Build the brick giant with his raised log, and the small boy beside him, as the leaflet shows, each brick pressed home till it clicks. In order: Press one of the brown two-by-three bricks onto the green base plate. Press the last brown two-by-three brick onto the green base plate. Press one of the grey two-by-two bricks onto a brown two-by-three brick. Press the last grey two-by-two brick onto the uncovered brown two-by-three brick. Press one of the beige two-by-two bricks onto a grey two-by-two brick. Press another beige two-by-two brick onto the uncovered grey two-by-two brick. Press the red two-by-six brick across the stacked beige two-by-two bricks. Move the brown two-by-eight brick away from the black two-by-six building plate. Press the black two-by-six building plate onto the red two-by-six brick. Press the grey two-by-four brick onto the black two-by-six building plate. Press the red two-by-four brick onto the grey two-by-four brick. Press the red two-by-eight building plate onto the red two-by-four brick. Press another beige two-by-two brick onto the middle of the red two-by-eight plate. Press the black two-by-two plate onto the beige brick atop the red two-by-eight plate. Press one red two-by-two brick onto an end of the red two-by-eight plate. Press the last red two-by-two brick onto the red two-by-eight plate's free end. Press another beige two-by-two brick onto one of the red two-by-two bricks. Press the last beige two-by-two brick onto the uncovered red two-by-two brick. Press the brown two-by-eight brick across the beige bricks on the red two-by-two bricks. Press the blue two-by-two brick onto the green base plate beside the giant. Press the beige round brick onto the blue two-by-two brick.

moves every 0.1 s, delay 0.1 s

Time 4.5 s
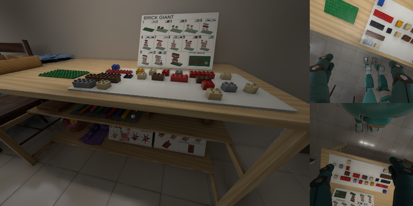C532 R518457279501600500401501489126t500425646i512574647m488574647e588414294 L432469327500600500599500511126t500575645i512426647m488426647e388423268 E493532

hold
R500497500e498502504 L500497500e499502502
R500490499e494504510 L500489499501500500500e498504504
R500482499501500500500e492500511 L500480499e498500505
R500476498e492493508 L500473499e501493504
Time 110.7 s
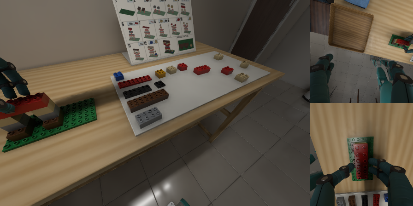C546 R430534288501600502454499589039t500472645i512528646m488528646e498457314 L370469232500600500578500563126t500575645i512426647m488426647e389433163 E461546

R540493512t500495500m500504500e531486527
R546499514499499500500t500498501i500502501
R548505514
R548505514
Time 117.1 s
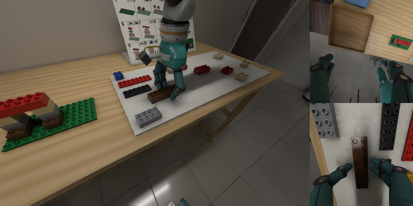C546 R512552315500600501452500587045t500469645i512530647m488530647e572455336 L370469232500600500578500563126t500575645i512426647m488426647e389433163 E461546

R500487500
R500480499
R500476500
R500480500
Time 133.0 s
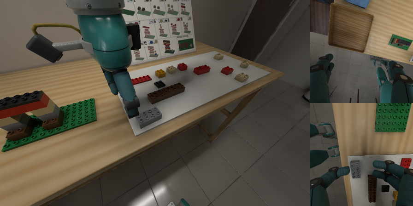C546 R488540290500600500451500587047t500467629i512531630m488531630e540454336 L370469232500600500578500563126t500575645i512426647m488426647e389433163 E461546

R520516501500499499500
R509515500
R502510500
hold
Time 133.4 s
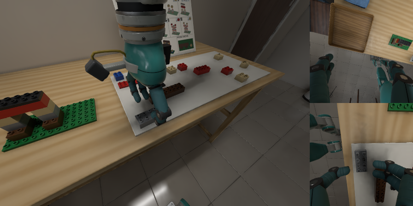C546 R498547290500600500450501587047t500467629i512531630m488531630e547457337 L370469232500600500578500563126t500575645i512426647m488426647e389433163 E461546

hold
R500509501501500500500t500501500i500498500m500498500
R500517502t500504500i500495500m500495500
R500518501
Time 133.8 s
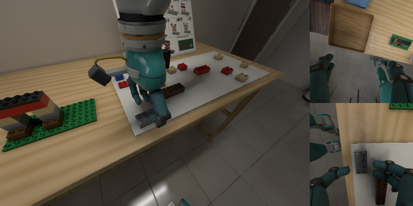C546 R498549290500600500450500587047t500468629i512531630m488531630e546459337 L370469232500600500578500563126t500575645i512426647m488426647e389433163 E461546

R499515501500500501500t500506500i500495500m500495500
R500510500t500505500i500495500m500495500
R500505500i500495500m500495500
R500502500t500503500i500495500m500495500
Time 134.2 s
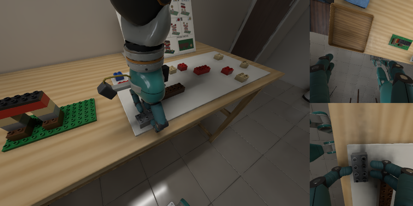C546 R498556291500600500450500587035t500473629i512525630m488525630e546463337 L370469232500600500578500563126t500575645i512426647m488426647e389433163 E461546

Ri500495500m500495500
Rt500498500i500495500m500500501
Rt500504497i500496498m500496498
Rt500511494i500492496m500491496
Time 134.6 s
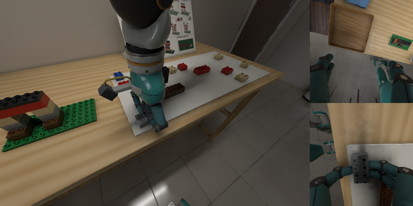C546 R498556291500600500450500587030t500474630i512520631m488521631e546464337 L370469232500600500578500563126t500575645i512426647m488426647e389433163 E461546

Rt500517491i500489494m500487493
Rt500515493
Rt500517492i500487494m500486494
R500498500
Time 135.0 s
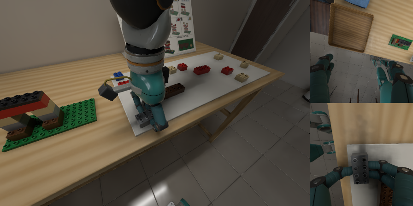C546 R498556291500600500450500587026t500476628i512519629m488520629e546464337 L370469232500600500578500563126t500575645i512426647m488426647e389433163 E461546

R500490500
R499481500e500484501
R493472499e496478500
R484467499500501500500
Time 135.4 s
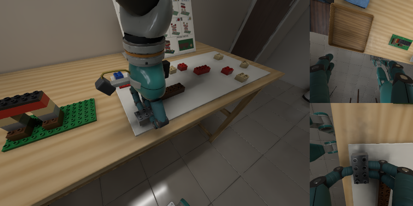C546 R498552291500600500450499587026t500477629i512519629m488520630e546460337 L370469232500600500578500563126t500575645i512426647m488426647e389433163 E461546

R469470499
R457478498499501499500
R450482498
R449482498500501500500
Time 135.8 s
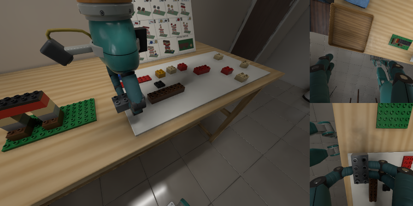C546 R483539290500600500451500587026t500477629i512519629m488520630e533452334 L370469232500600500578500563126t500575645i512426647m488426647e389433163 E461546

R449483498e463492486
R449484497500501500500e463493484
R448486498e464497482
R448490498500501501500e464502481
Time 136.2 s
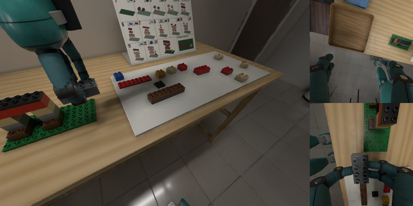C546 R460532289501600500453501588026t500477629i512519629m488520630e516451327 L370469232500600500578500563126t500575645i512426647m488426647e389433163 E461546

R447494498500501501500e464504478
R449499498500501500500
R455499499500501501500
R464503499500501501500
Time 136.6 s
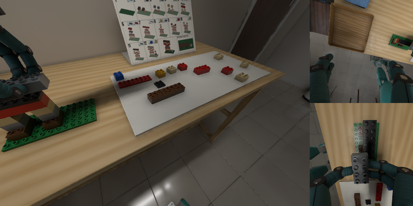C546 R440529289501600499454501589026t500477629i512519629m488520630e504452319 L370469232500600500578500563126t500575645i512426647m488426647e389433163 E461546

R477506500
R488508500
R495506501
R498503501
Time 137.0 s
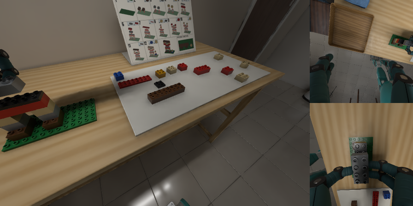C546 R429532288501600499454501589026t500477629i512519629m488520630e496456312 L370469232500600500578500563126t500575645i512426647m488426647e389433163 E461546

hold
hold
hold
R501505499500502500500
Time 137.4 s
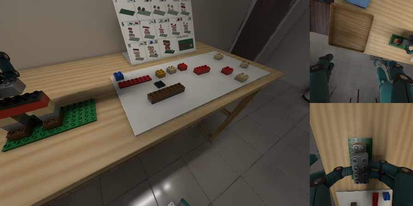C546 R428532288500600499454501589026t500477629i512519629m488520630e496457312 L370469232500600500578500563126t500575645i512426647m488426647e389433163 E461546

R501509498499503500500
R501509499499502500500
R500506500
R500503500
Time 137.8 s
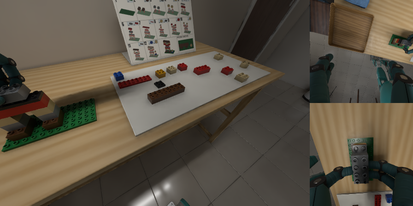C546 R428535288500600499457502590026t500477629i512519629m488520630e496458312 L370469232500600500578500563126t500575645i512426647m488426647e389433163 E461546

R500502500
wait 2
R501506500
R501510500
R501513500
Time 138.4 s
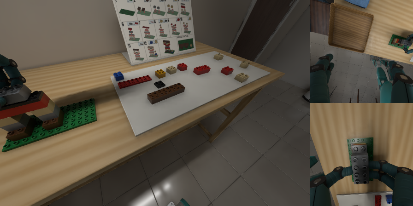C546 R428536288500600499457501590026t500477629i512520629m488520630e496459312 L370469232500600500578500563126t500575645i512426647m488426647e389433163 E461546

R502516500
hold
hold
R501506500t500513496i500489497m500489497
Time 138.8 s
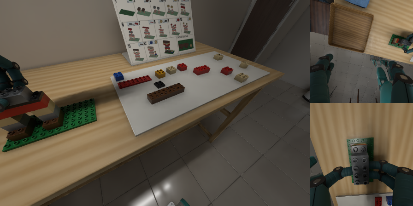C546 R428537288500600498457501590026t500477627i512520629m488520629e496460312 L370470232500600500578500563126t500575645i512426647m488426647e389433163 E461546

R500500500t500504498i500496499m500496499
R500499500t500499500i500501500m500501500
R500497500t500498500i500502500m500502500e499494499
R501490500t500497500i500503500m500503500
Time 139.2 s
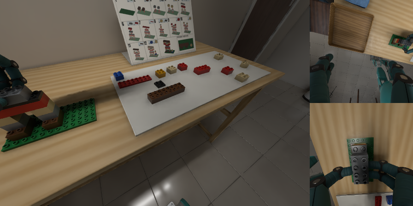C546 R428536288500600498457502590028t500475628i512520629m488520629e496460312 L370469232500600500578500563126t500575645i512426647m488426647e389433163 E461546

R502481501t500496500i500504500m500504500
R510476505t500492502i500509501m500509501
R521476511t500494502
R534486517t500497501
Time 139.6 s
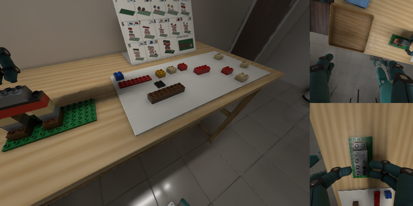C546 R430529289500600499457501590038t500470629i512525629m488525630e498454314 L370469232500600500578500563126t500575645i512426647m488426647e389433163 E461546

R543496522e538490528
R547503525e541493527
R547505525
R547508525500501499500
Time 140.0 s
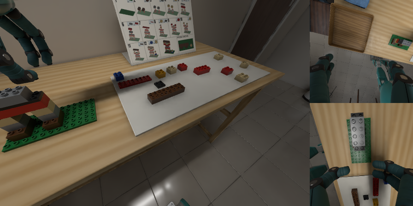C546 R448526298500600499457501590046t500467630i512531630m488531630e514450326 L370469232500600500578500563126t500575645i512426647m488426647e389433163 E461546

R546507525
R546508524
R546508524e546496511
R546508525
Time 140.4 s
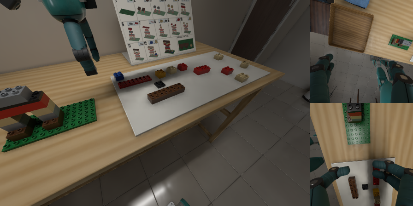C546 R471530310500600499458501591046t500467630i512531630m488531630e540449335 L370469232500600500578500563126t500575645i512426647m488426647e389433163 E461546

R547508525
R548508525
R547507525501500500500
R546507524e546495495
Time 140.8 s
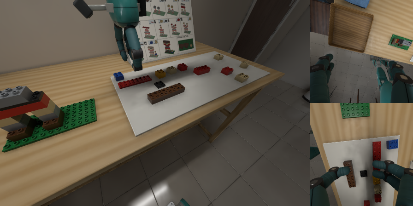C546 R492533321500600499458501591046t500467630i512531630m488531630e562448336 L370470232500600500578500563126t500575645i512426647m488426647e389433163 E461546

R546508524e544493492
R547508525
R547508525
R547507525
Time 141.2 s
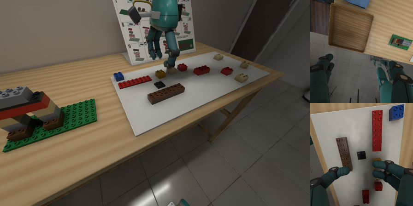C546 R512536331500600500458500591046t500467630i512531630m488531630e582446332 L370470232500600500578500563126t500575645i512426647m488426647e389433163 E461546

R547507525
R547507524501500500500
R547507524
R547507525
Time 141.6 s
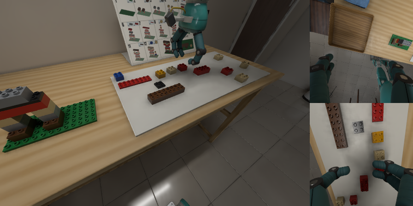C546 R530539341500600500458500591046t500467630i512531630m488531630e594445326 L370470232500600500578500563126t500575645i512426647m488426647e389433163 E461546

R546508524
R539510520
R530512516
R517514509
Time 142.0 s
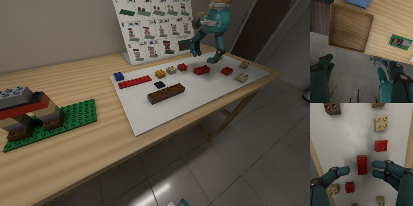C546 R550543351500600500458500591046t500467630i512531630m488531630e603443320 L370470232500600500578500563126t500575645i512426647m488426647e389433163 E461546

R507513504
R501508501
hold
R500500500
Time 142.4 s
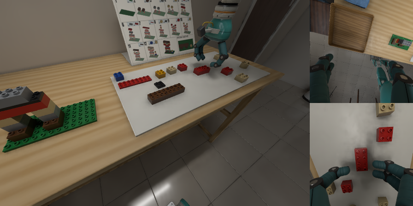C546 R554548353500600500458500591046t500467630i512531630m488531630e603444320 L370470232500600500578500563126t500575645i512426647m488426647e389433163 E461546

hold
hold
R497510500t500504500i500495501m500495501
R495519500501499499500e489507510
R496520500t500505500i500495500m500495500e490506509
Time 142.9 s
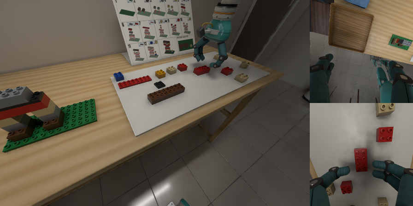C546 R554551353500600500458500591043t500469630i512529631m488529631e601446322 L370470232500600500578500563126t500575645i512426647m488426647e389433163 E461546

R498514500t500505500i500495500m500494500
R500510499i500495500m500494500
R500504501t500503500i500495500m500495500
Rt500503500i500495500m500495500
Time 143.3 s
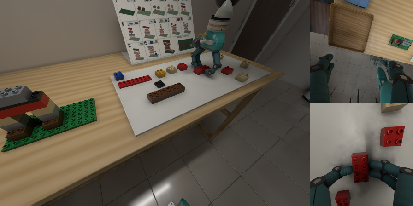C546 R553556353501600501457499590032t500474630i512523631m488523631e599447323 L370469232500600500578500563126t500575645i512426647m488426647e389433163 E461546

Rt500498500i500495500m500499500
Rt500502498i500498498m500497498
Rt500509495i500493496m500492496
Rt500516492i500489494m500488494
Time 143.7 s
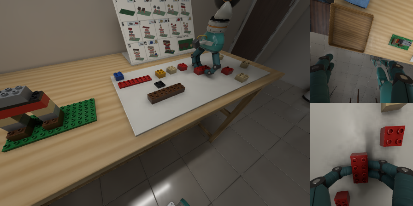C546 R553556353501600501457499590029t500474629i512520630m488520630e599448324 L370469232500600500578500563126t500575645i512426647m488426647e389433163 E461546

Rt500516492i500488494m500487494
Rt500517492i500486494m500486494
hold
R500499500m500486494
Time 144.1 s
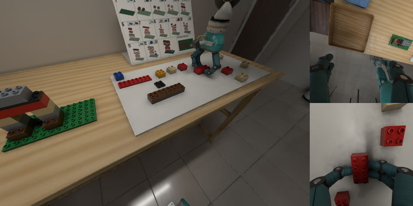C546 R553556353501600501457499590026t500476629i512519630m488519630e599448324 L370469232500600500578500563126t500575645i512426647m488426647e389433163 E461546

R500491500
R499481499
R493472496
R485469492499500500500
